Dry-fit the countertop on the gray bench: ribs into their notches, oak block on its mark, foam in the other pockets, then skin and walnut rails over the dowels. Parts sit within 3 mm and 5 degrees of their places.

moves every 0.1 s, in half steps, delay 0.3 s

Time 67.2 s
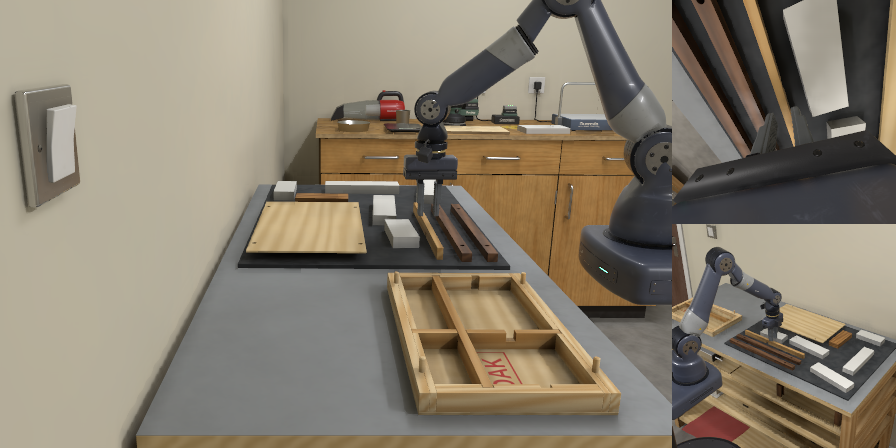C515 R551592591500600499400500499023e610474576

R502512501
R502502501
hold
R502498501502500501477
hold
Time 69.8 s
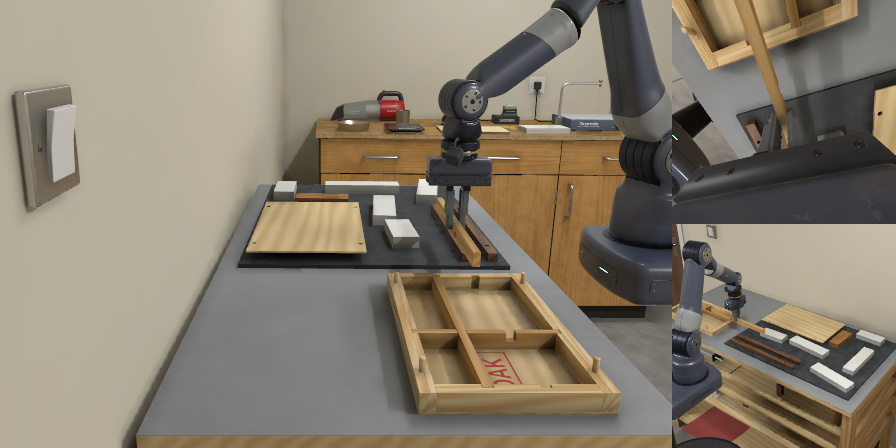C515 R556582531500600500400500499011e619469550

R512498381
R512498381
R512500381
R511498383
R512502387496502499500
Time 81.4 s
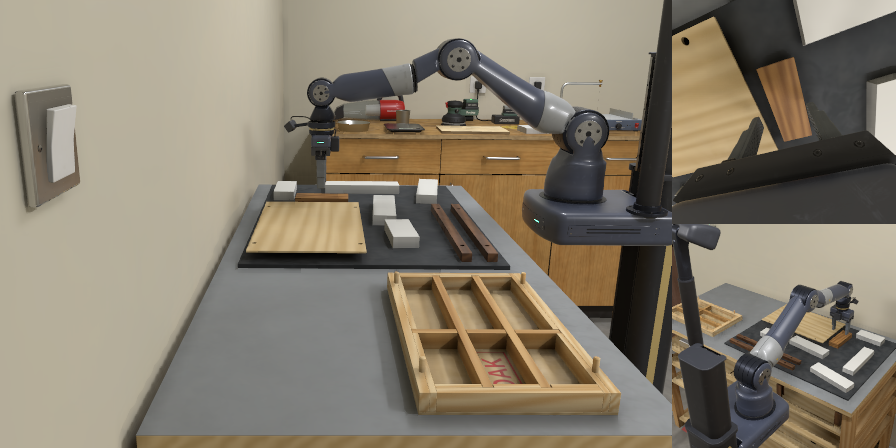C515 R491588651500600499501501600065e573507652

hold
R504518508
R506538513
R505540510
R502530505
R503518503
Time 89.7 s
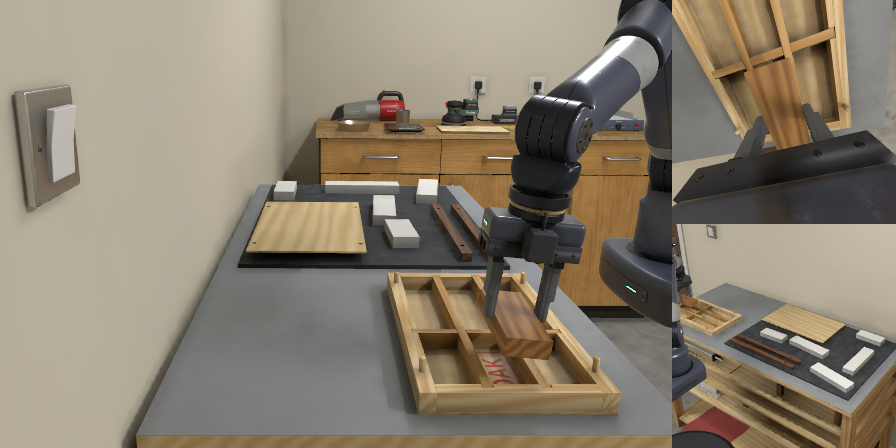C515 R557582433490599503600510502053e615489489

R486520508
R489528507
R497528503
R501516503
hold
hold
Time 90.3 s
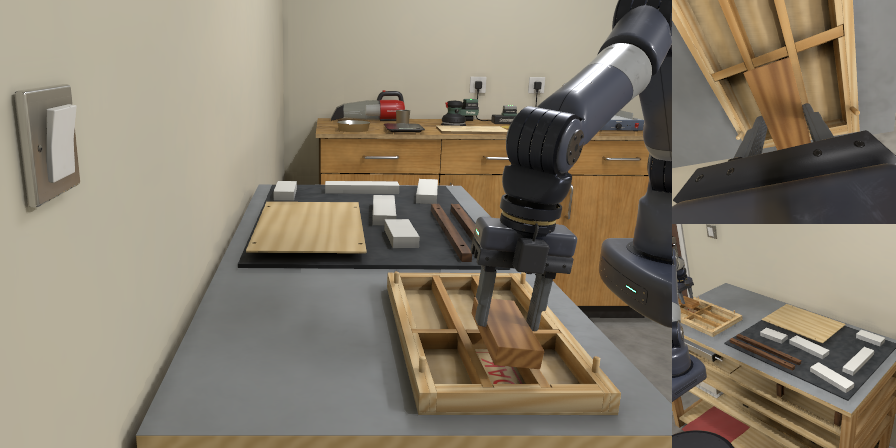C515 R555586434491600503600509501053e613491488

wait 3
R500500506
R497504508500496500500
R498508506
R501510503
R504506499
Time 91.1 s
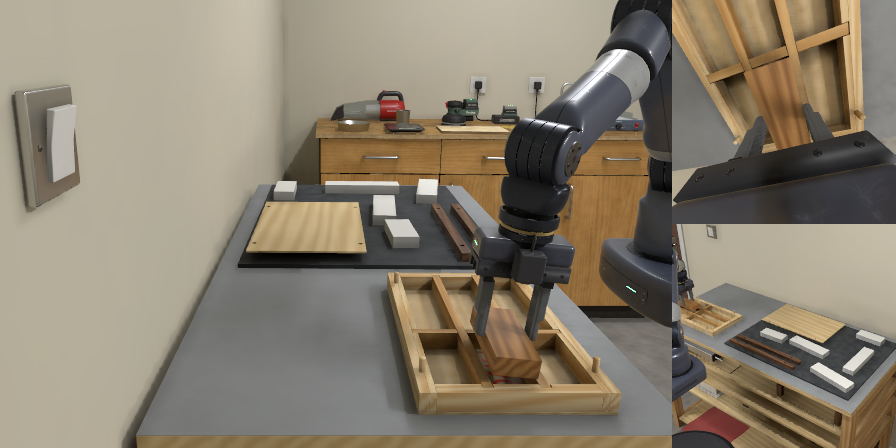C515 R555589434490599503600509501053e613492488

R508500496
R505500498498500495500
R502502501495500490500
R499504504493500489500
R499504504493500489500
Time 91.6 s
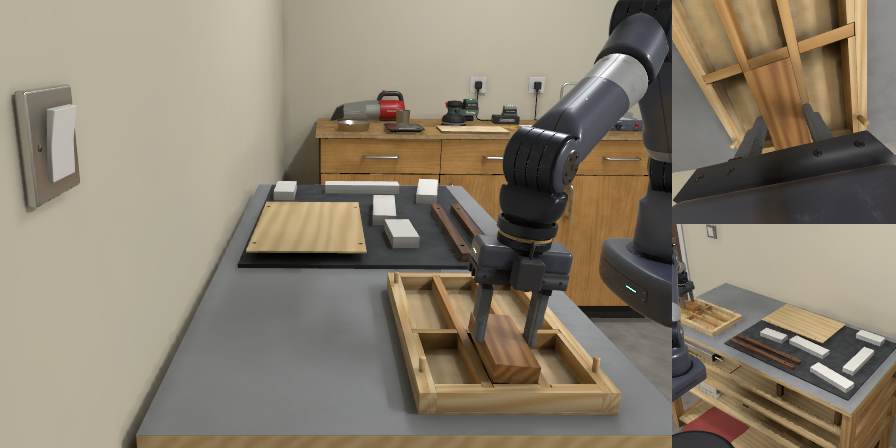C515 R555591434491600503600509503053e612493487

hold
R501500503499500497500
hold
hold
R501504503
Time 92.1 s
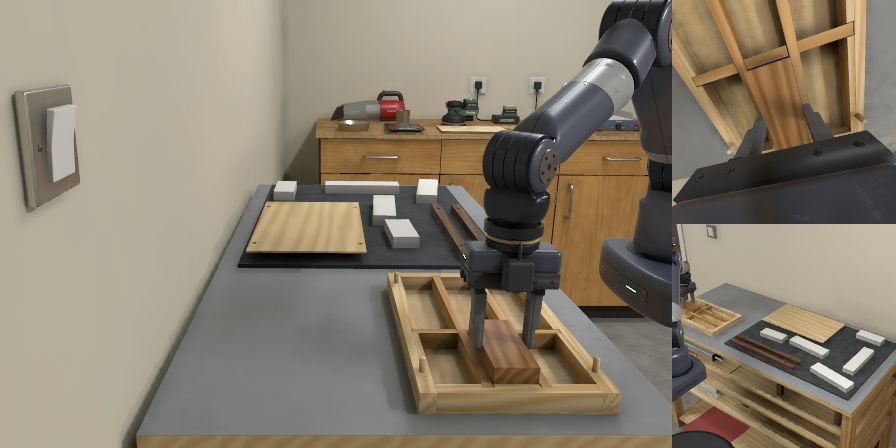C515 R555592434499600499600501503053e609494488

R501510503
R501514503
R499512502500500500510
R499508502500500500508
hold
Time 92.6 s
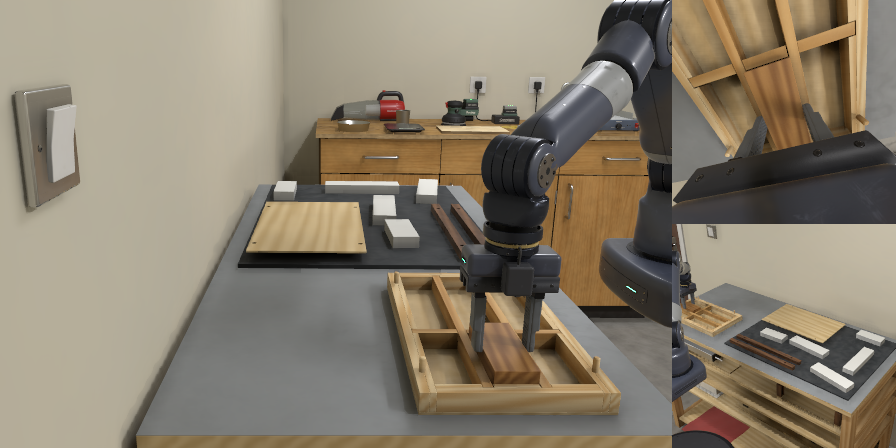C515 R555594434500600499600500503053e609495488

hold
hold
hold
hold
hold
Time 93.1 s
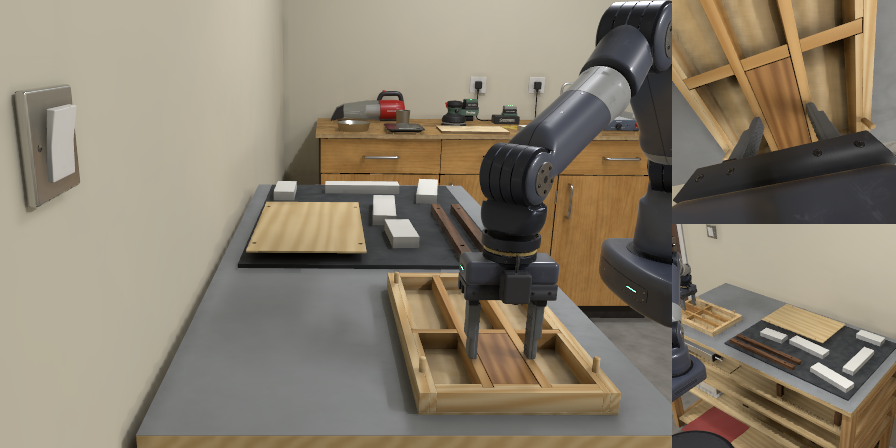C515 R555596434500600499600500503063e608496487

R503470503
R502446511
R496444545
R491462582500502500500
R487478606
R485492616
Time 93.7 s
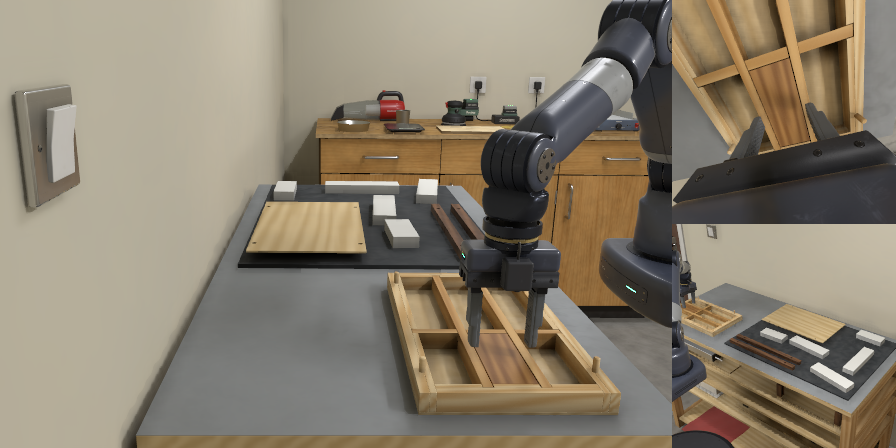C515 R555590435500600499600500503061e610493489

R486496620500502500500
R485498622
R485498622
R486498620
R486498620503502499500
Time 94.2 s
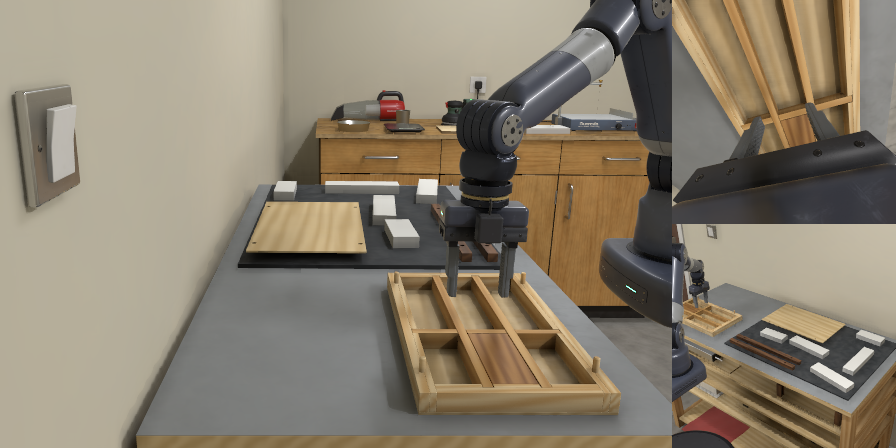C515 R551585463500600498600500501061e611482505

R486498620
R485498622502502501500
R486498620
R486498620500502500500
R486498620
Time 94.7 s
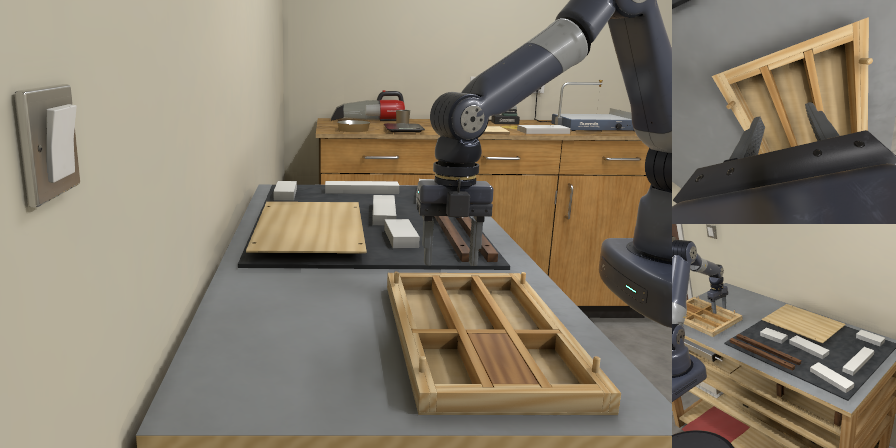C515 R547585495500600499600500500061e611476520

R486498620
R486498620502502501500
R486498620
R486498619
R486498620
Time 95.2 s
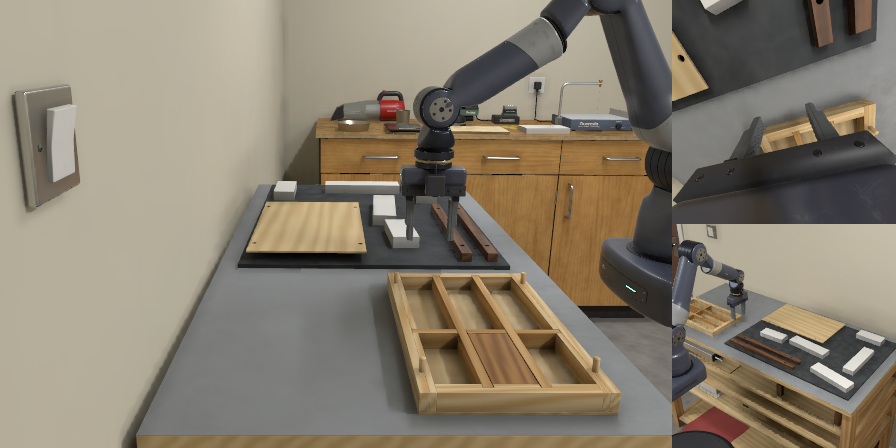C515 R543585528500600499600500499061e610474535

R486498619502502501500
R484500620
R484498620500502500500
R486498620
R486498619502502501503
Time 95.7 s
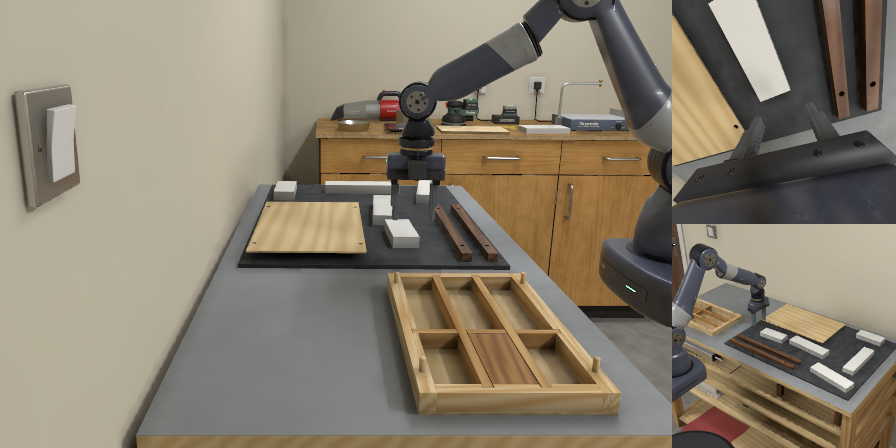C515 R539585561499600499600501497061e607477549

R486498619
R486498619
R486498620500502500500
R486498619
R485498616502502501500
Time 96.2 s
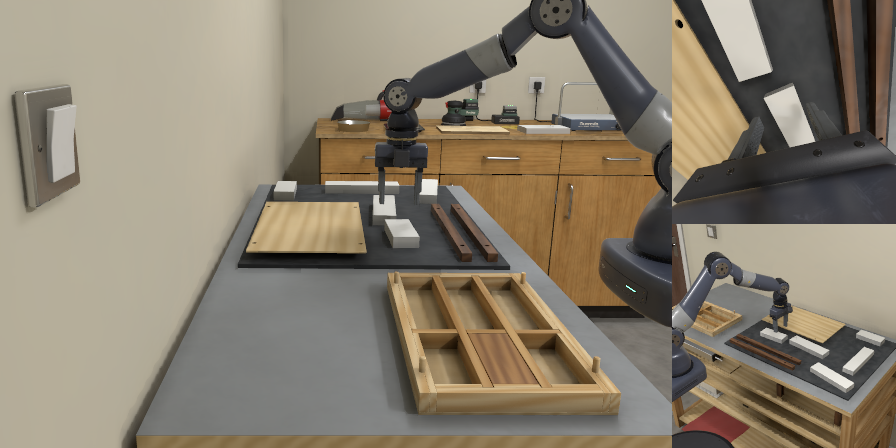C515 R535585590499600499600501496064e603485564

R487502606
R491516576
R496526539
R499518515
hold
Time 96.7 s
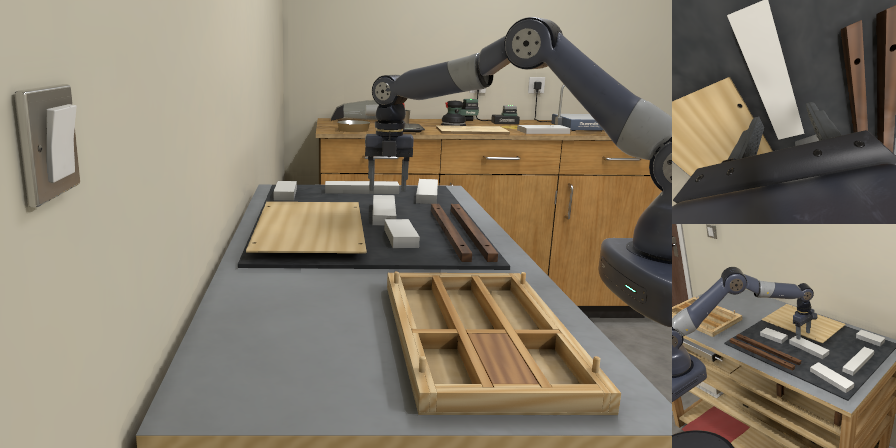C515 R530585626499600499600500494064e598500581

R503498499
hold
hold
hold
R501498496
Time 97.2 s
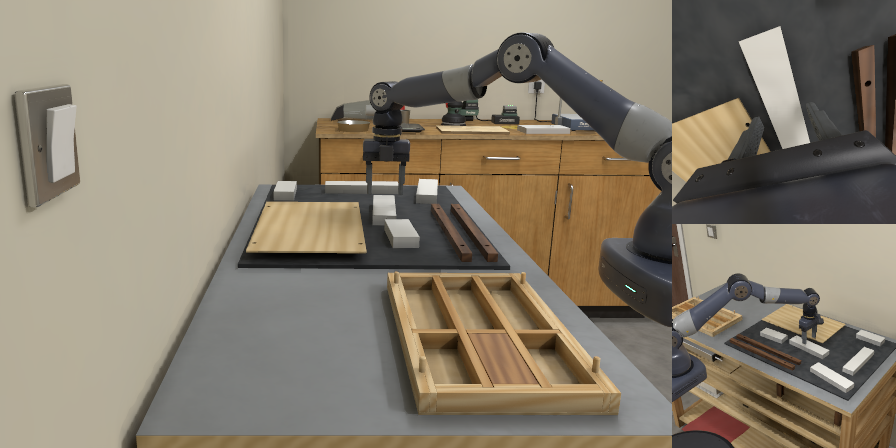C515 R530589631499600500600501495064e597505585

hold
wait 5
R503516499
R503534499
R500538500
R500528500
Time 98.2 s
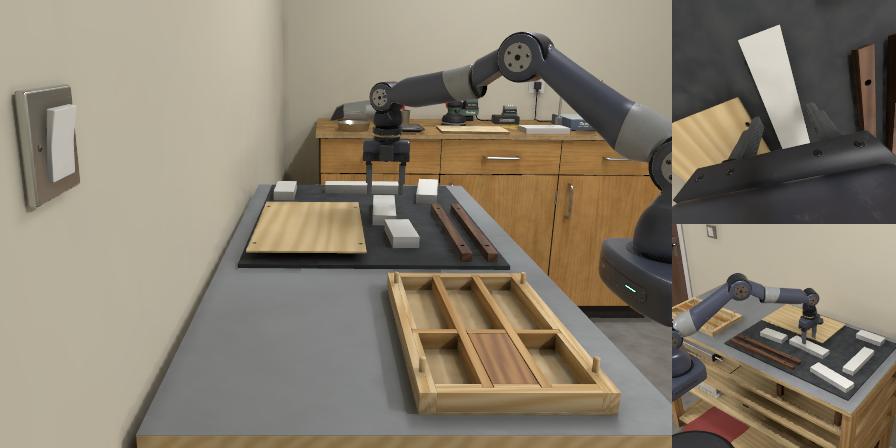C515 R529589631499600500600501494064e597505584

R501514498
R503502499
hold
R503498499500502500485
hold
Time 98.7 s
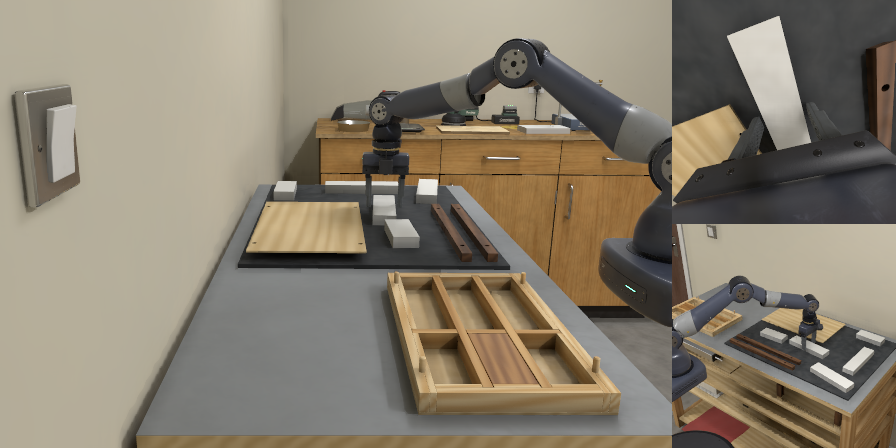C515 R529597631499600500600501494064e595508585

hold
hold
hold
R502498501500500500496
hold
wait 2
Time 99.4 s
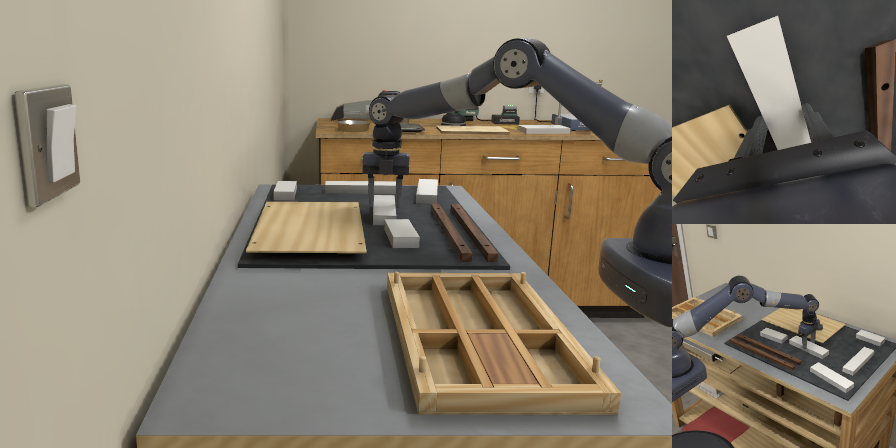C515 R529596631499600500600501494052e595508585

R503470499
R502442494
R502422482
R504422461
R507446424500498500500
R508480390499498502500
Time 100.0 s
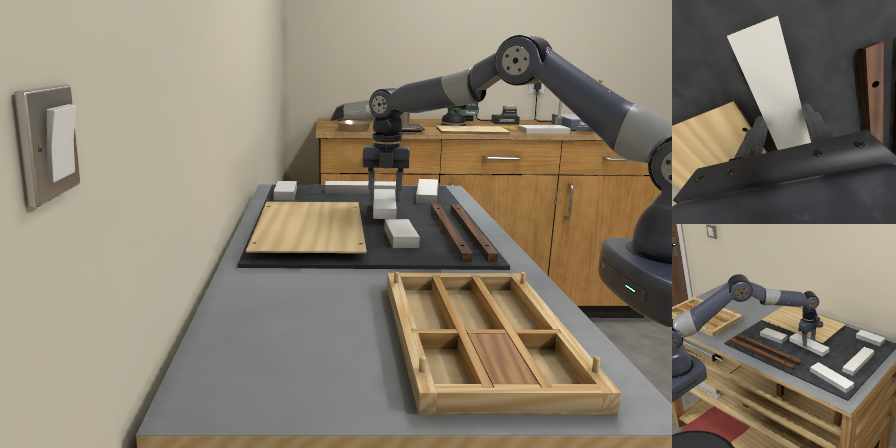C515 R529593631499600500600501494052e596505584

R509496376499498502500
R509498376497498501500
R510500374497498501500
R509500376
R509498376499498502500
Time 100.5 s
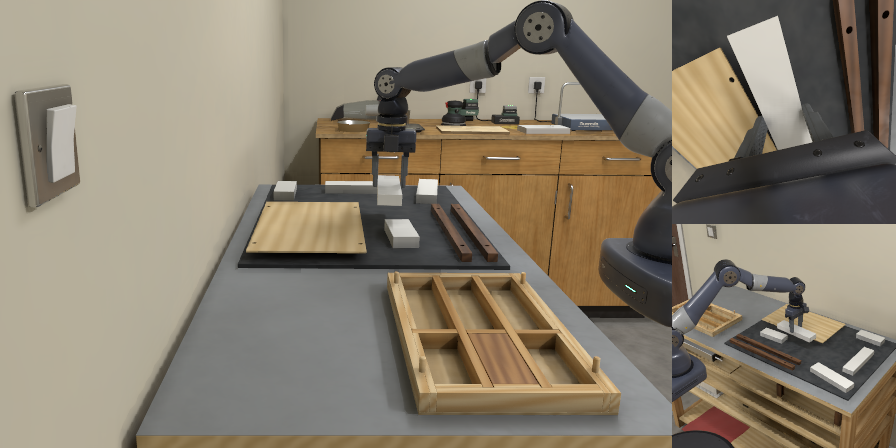C515 R531580608498600500600502495052e601489571

R509498376499498504500
R509498376
R509498378497498501500
R509498378497498503500
R509500376
